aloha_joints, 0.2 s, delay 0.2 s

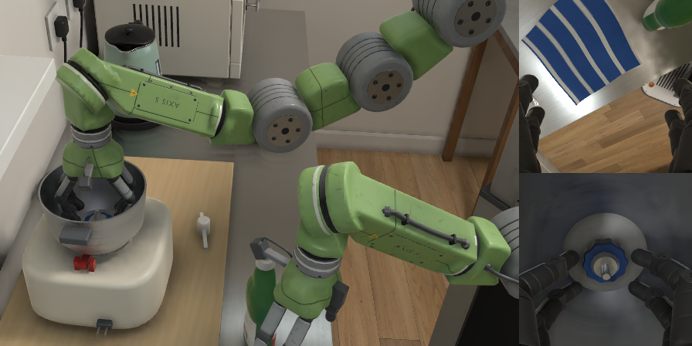R joints 21 47 8 59 121 146 132, 628 -413 185, 3 -2 -100, 85 -53 4, 50, tips 19 -33 146, 18 33 146, -18 32 146, -18 -33 147. L joints -26 3 64 53 116 152 162, 520 -16 198, 8 -4 -100, -94 -34 -7, 126, tips 18 74 147, 18 -74 147, -18 -74 147, -18 74 147. Torso joints 822. Base. Camera 921 388 925, -49 -62 -62, -81 58 6
[-0.453, 0.055, 1.121, 0.917, 2.031, 2.654, 2.829, 1.00, 0.018, 0.074, 0.147, 0.018, -0.074, 0.147, -0.018, -0.074, 0.147, -0.018, 0.074, 0.147, 0.373, 0.823, 0.134, 1.036, 2.116, 2.547, 2.300, 0.40, 0.019, -0.033, 0.146, 0.018, 0.033, 0.146, -0.018, 0.032, 0.146, -0.018, -0.033, 0.147, 0.822, 0.000, 0.000, 0.000]

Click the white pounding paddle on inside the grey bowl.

[-0.453, 0.055, 1.121, 0.917, 2.031, 2.654, 2.830, 1.00, 0.018, 0.074, 0.147, 0.018, -0.074, 0.147, -0.018, -0.074, 0.147, -0.018, 0.074, 0.147, 0.364, 0.555, 0.501, 1.197, 1.894, 2.737, 1.634, 0.27, 0.019, -0.023, 0.146, 0.018, 0.023, 0.146, -0.018, 0.023, 0.146, -0.018, -0.023, 0.147, 0.822, 0.000, 0.000, 0.000]
